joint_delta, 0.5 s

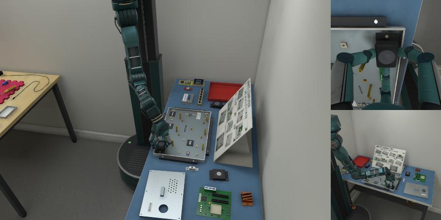R joints -29 15 85 22 -65 146, 450 247 41, -1 1 -100, -50 -86 0, 41, tips 0 -29 151, 28 16 151, -22 13 152. Torso joints 751. Base. Camera 1407 521 1043, -76 -20 -62, -21 98 -5

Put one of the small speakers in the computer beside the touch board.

R500501489502510495482t500499500i499500500m501500500 B500500500
